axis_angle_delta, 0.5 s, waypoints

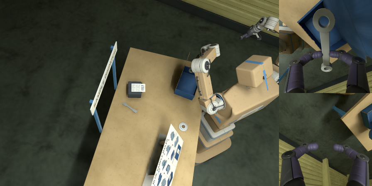R 419 -318 1151, 26 9 -96, -2 100 9, 34, tips 0 -26 131, 0 25 131. L 369 126 1057, 2 2 -100, 99 15 2, 12, tips 0 16 130, 0 -13 131. Base. Camera -269 1025 2525, 38 -24 -89, -43 -90 6

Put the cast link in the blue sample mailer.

right position: 0.0 0.0 0.0; rotation: 0.95 0.25 0.18 0.1; gripper: 3.4; thumb: 0.0 0.1 0.0; index: 0.0 0.0 0.0
left position: 1.6 -0.1 -19.6; rotation: -0.09 0.13 -0.99 8.9; gripper: 0.0; thumb: 0.0 -1.6 -1.0; index: 0.0 2.6 -2.0
base: 0.0 0.0 0.0
